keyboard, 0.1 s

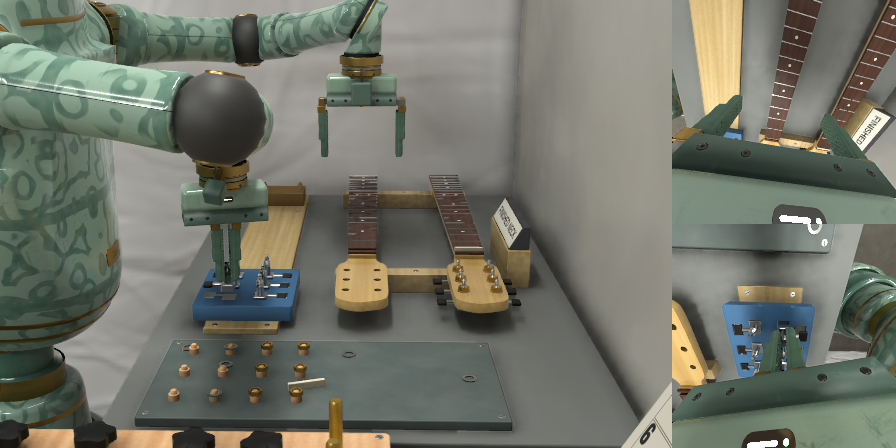R -150 411 1143, 0 100 0, -97 0 -22, 8. L 40 305 1435, 1 100 -1, 100 -1 -3, 110. Base. Camera 469, 0 29 96, 100 1 0

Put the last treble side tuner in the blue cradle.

R> d1 f3 e1 x8
